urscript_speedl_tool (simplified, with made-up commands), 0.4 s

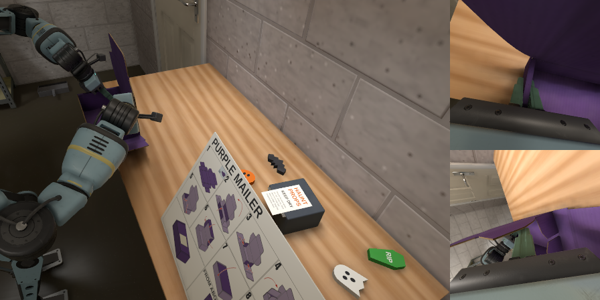R -264 532 748, -15 52 84, 18 85 -49, 0. L -421 636 989, 44 87 25, 49 0 -87, 9. Base. Camera 677, 4 67 74, 100 -6 0

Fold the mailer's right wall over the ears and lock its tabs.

right: speedl(in_tool([0.097, -0.012, 0.039, 0.00, 0.00, 0.00]), a=5)
right: rq_move(255)
left: speedl(in_tool([0.000, 0.000, 0.000, 0.00, 0.00, 0.00]), a=5)
left: rq_move(255)
set_base([0.000, 0.000, 0.000])
